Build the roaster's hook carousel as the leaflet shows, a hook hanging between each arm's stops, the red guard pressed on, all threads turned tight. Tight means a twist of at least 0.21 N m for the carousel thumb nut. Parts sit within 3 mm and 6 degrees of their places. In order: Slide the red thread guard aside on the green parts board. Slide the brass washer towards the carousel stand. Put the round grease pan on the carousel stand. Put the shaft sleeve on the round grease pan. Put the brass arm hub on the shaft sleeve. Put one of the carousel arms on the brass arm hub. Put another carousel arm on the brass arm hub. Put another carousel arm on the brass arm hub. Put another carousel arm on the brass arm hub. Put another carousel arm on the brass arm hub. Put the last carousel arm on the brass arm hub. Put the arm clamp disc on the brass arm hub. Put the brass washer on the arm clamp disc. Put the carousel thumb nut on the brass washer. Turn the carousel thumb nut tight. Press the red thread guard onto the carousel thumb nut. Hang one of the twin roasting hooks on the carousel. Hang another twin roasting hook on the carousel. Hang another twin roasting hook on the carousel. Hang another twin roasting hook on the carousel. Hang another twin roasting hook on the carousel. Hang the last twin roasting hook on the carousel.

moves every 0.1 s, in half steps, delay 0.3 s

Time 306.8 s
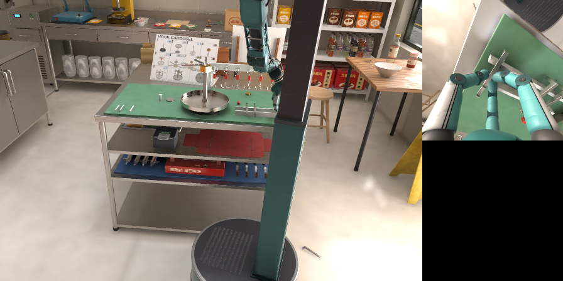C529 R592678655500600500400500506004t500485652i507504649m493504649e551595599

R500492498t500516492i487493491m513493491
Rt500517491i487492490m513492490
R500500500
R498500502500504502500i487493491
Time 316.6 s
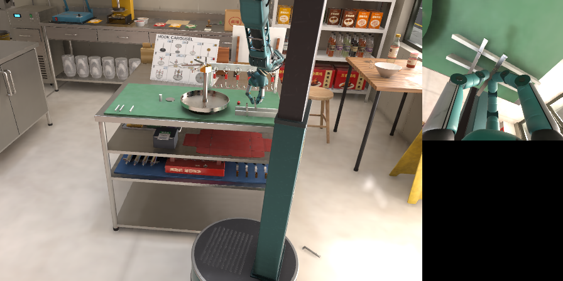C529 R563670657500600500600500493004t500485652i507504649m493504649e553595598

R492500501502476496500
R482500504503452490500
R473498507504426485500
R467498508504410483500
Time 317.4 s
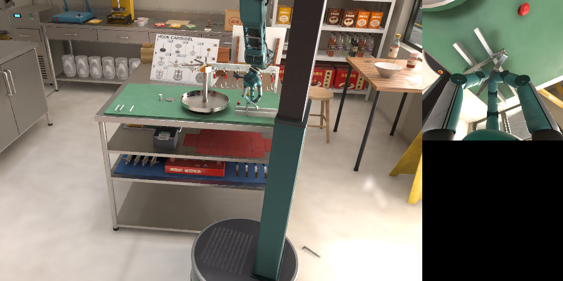C529 R557670659510599507585488552003t500485652i506504649m494504649e549593602

R457494511497398492500
R455490513499398490500
R453480515499400488500
R451468516500400486500
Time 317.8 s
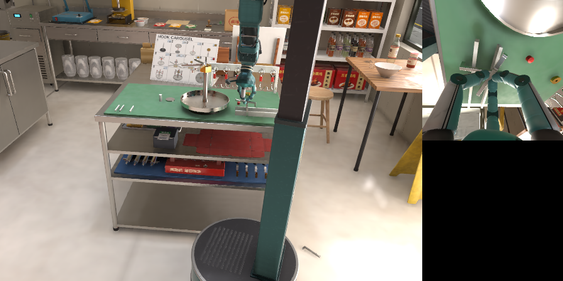C529 R548670661509599515524484596003t500485652i506504649m494504649e541592606

R447452516502400484500
R443438511502400482500
R438418503501404478500
R435404497499406474500
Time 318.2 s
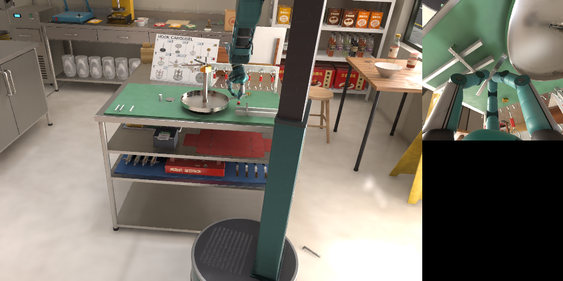C529 R538664665505598520450485585003t500485652i506504649m494504649e531594604

R434394489499412472500
R433390479499420472500
R432392471495426474500
R432400467489430475500
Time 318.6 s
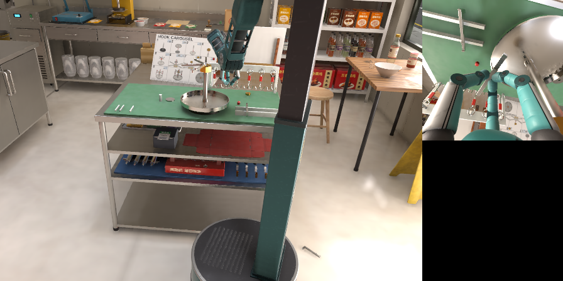C529 R524645665506597523405499530003t500485652i506504649m494504649e523598595

R438424469479436478500
R447454476472444483500
R468488486477462491500
R485510494487482495500
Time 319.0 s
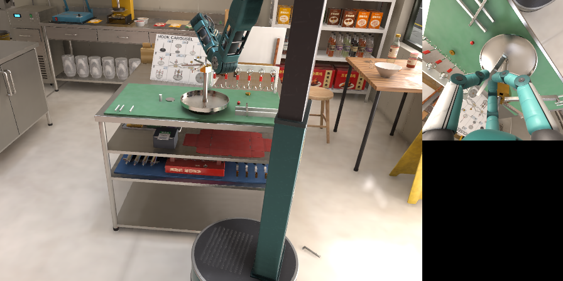C529 R510623659512597523405518476003t500485652i506504649m494504649e515600590

R498512498494494499500
R500504500
hold
hold
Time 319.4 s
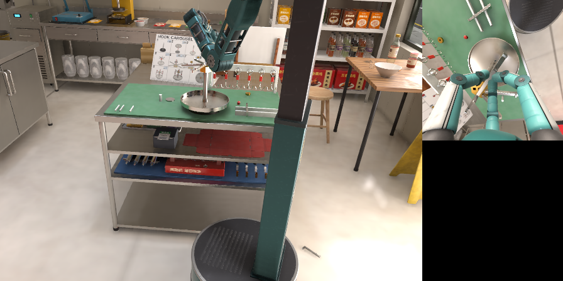C529 R504621656515598512415519451003t500485652i506504649m494504649e511598591

R500502500502500500500
R500504498
R500508498502500502500
R500512500
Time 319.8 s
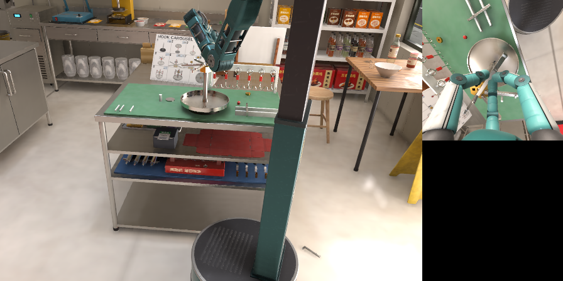C529 R504621656514598512415518451003t500485652i506504649m494504649e511598591

R500514502
R498516502
R498520502
R498520502
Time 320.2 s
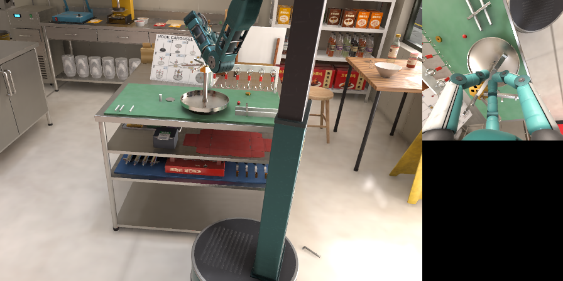C529 R504623656514598513415518451003t500485652i506504649m494504649e512599589

R500512500
R500504500
hold
hold
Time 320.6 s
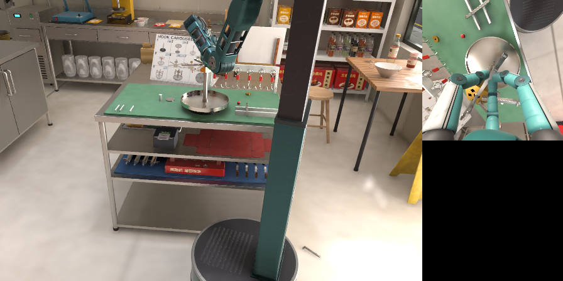C529 R504627656514598513415518451003t500485652i506504649m494504649e513599589

Rt500515492i489494492m511494492
Rt500507496i498499498m502499498
Rt500497499i509505502m491505502
Rt500493500i513507504m487507504
Rt500493500i514508504m486508504
Ri508504503m492505503
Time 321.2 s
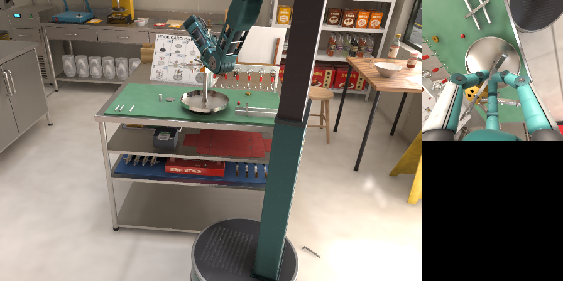C529 R504627656514598513415518451003t500485652i506504649m494504649e513600588

Rt500499501i502501501m498501501
Rt500501500
R500488500502502502500t500501500
R502470502505504506500
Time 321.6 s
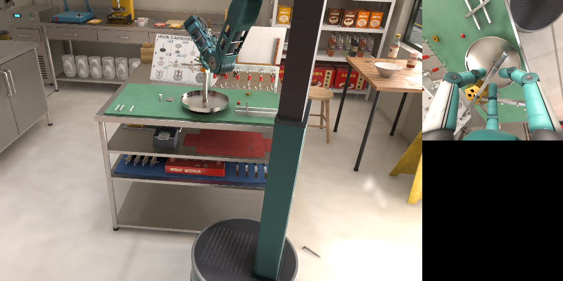C529 R503628656514598513415518451029t500477652i520511653m480511653e513600588

R509460511516514518500t500501500i497498499m503498499
R521464526532530537500t500507498i490495496m509495496
R538482534538548548500t500502500i497498499m503498499
R555500540536562554500t500506497i492495496m508495496
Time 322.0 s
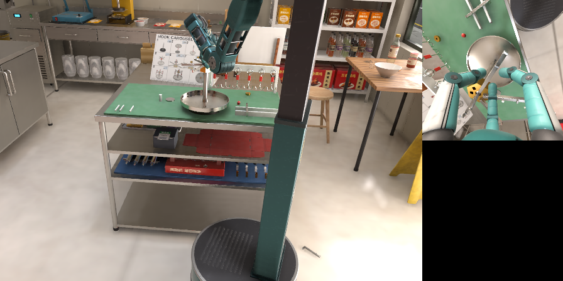C529 R503626656513598514414518452028t500478652i520511653m481511653e513599589

R565524537528570555500t500498501i504502502m497502502
R566546529520576552500
R563562519512580551500t500497502
R557570510508582549500
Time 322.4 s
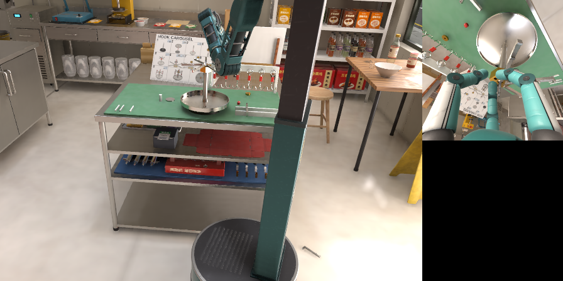C529 R511620664490591539401495487015t500482651i513508650m487508650e520602587

R555572504503584548500
R552570498497584547500
R552566494493584545500
R549562492491586541500
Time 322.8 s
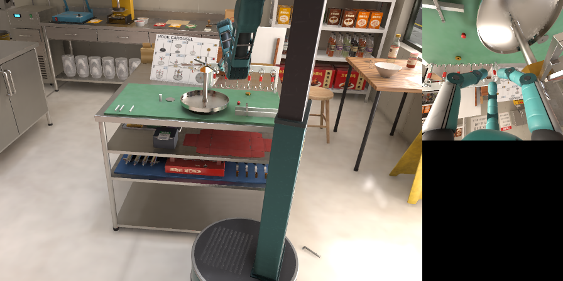C529 R524632669485581557419457539022t500480652i517510652m484510652e529604583

R545558489486588538500
R543552487482586536500
R541548485480586535500
R538542484478588533500
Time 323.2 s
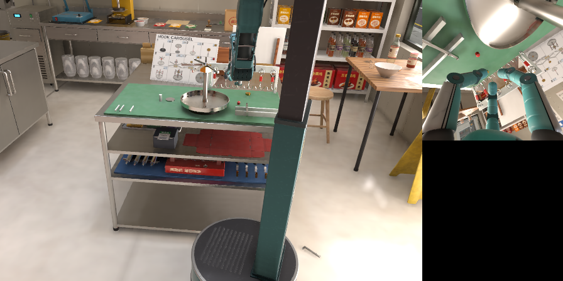C529 R536647668496579561476440577023t500480653i517510653m483510652e533605582

R534538480475588531500
R532534480473586529500
R528530481471586529500
R526526483471586529500
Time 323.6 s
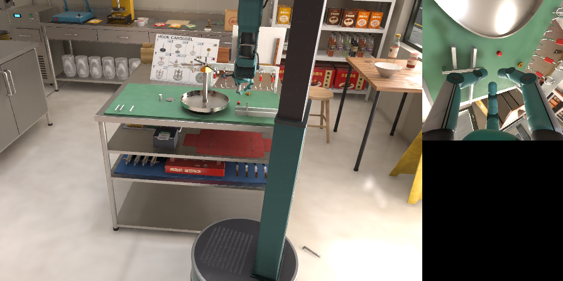C529 R544657665509587548536452580023t500480653i517510653m483510652e538603587

R521522486473582527500
R515516488474576523500
R509520491480558518500
R506528495487534512500
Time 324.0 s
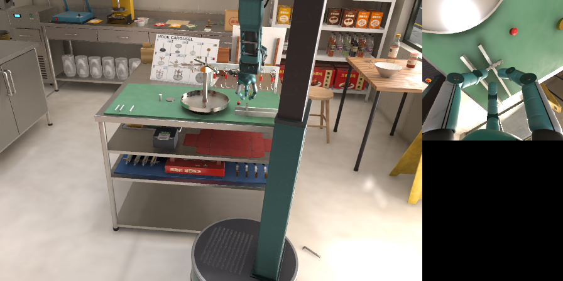C529 R551665660510598518591483538023t500480653i517510653m483510652e543600593

R502526498494516505500
R500512500500506502500
hold
hold
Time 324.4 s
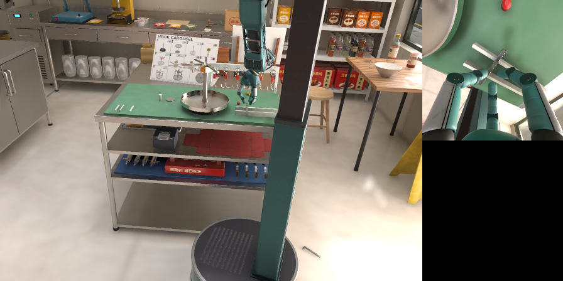C529 R553671657500600500600500497023t500480653i517510653m483510652e548597597

hold
R500512500
R498524502500500498500t500501500i499499500m501500500
R498526502
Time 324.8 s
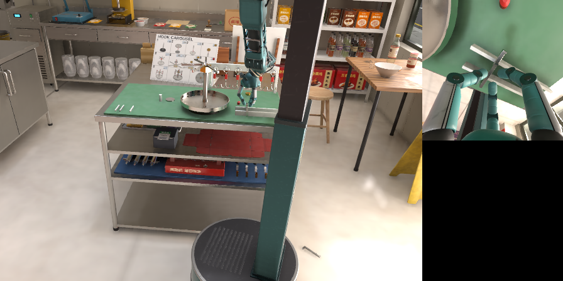C529 R553672657499600500600501494023t500480653i517510653m483510652e549597597

R498520500t500503500i498499500m502499500
R500516500t500504499i495497498m505497498
R500512500t500501500i499499500m501499500
hold
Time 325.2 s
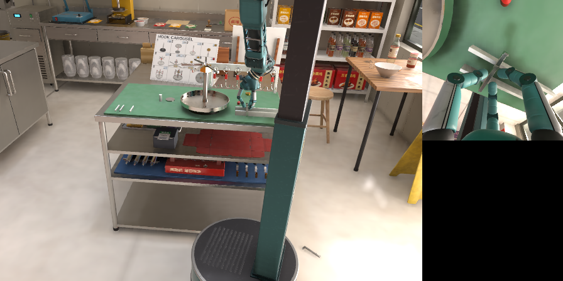C529 R553676657500600499600500494021t500481653i517510653m484509652e549596598

hold
Rt500502500i501501501m501500500
Rt500505498i496498498m506496497
Rt500510495i490494494m512493493
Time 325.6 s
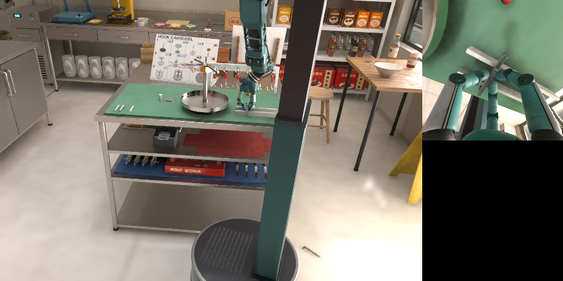C529 R553678657500600500600500494015t500483652i513507651m486508652e549595599

Rt500514493i484491491m517490490
R500496500t500511495i490494495m510494495
R500482500i492495496m508495496
R500468500
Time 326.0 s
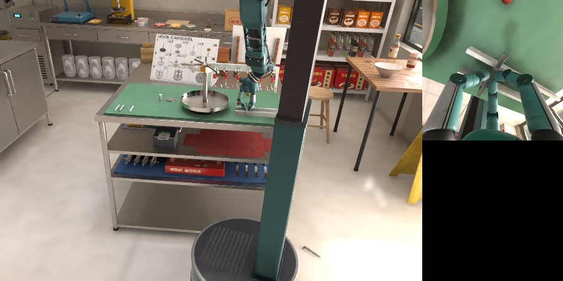C529 R553679657500600500600500494007t500485652i509505649m491505649e549595599

R500462500m508496495
R500462500t500512494i492495495m509495495
R500476498t500514493i490494493m511494493
Rt500516491i488493491m512493491
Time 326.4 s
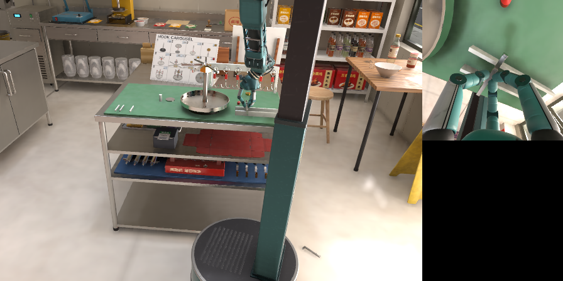C529 R553674658500600500600500494004t500484652i507504649m493504649e549596598

Ri487493491m513492491
R500500502
hold
R496496502
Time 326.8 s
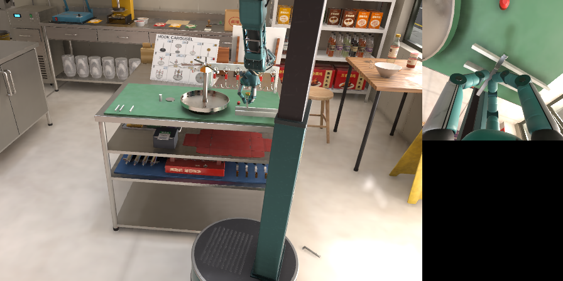C529 R553670657500600500600500494003t500485652i506504648m494504648e548597596

R481474514498502502500
R463450530496506504500
R447426544497510506500
R435412552495512509500
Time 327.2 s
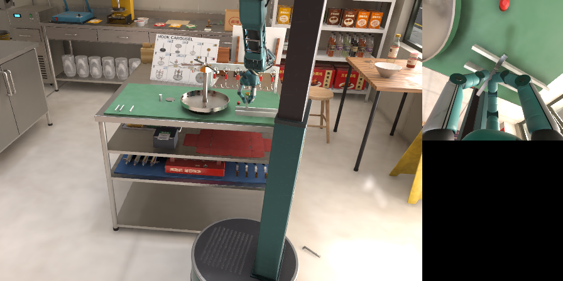C529 R552669658500600499600500494003t500485652i506504648m494504648e548597596

R432404554497514506500
R431404552499514506500
R429404548501516508500
R429404548503518508500
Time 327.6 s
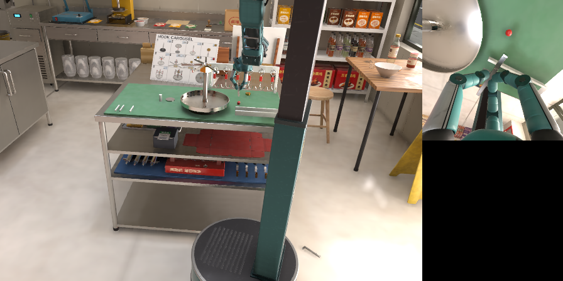C529 R540652668495600497599504486003t500485652i506504648m494504648e545594602

R427404547505520509500
R422410543505522511500
R422434537505528511500
R427460528505532511500
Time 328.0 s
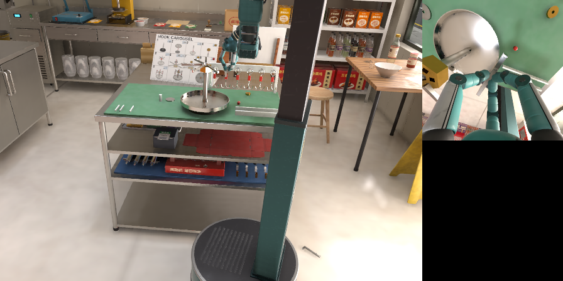C529 R524631679490599499596510474003t500485652i506504648m494504648e540589610

R451490516503526508500
R479512506502514504500
R496514500
hold
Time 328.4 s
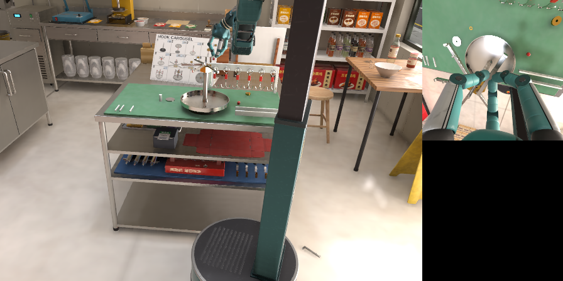C529 R508619687482598505587518455003t500485652i506504648m494504648e534587613

R502500500500500502500
hold
hold
R500500500
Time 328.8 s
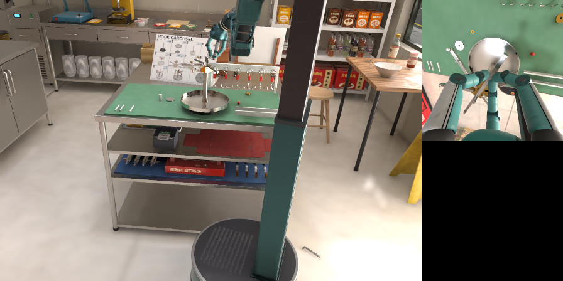C529 R506621687482598507585519451003t500485652i506504648m494504648e533588612

R500504500
R500508500
R500512498
R498514496
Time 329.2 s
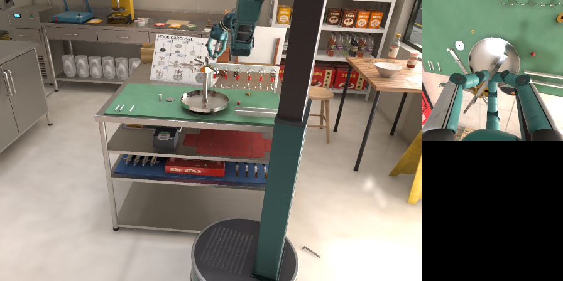C529 R507621687481598506585520451003t500485652i506504648m494504648e533588612

R498516496
R498520496
R500520498
R500514500500502500500
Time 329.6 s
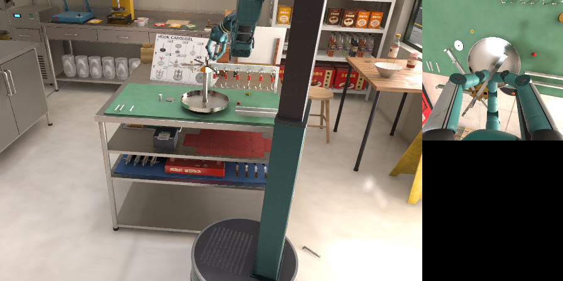C529 R506624687481598506585520451003t500485652i506504648m494504648e533589611

R500504500
hold
hold
hold
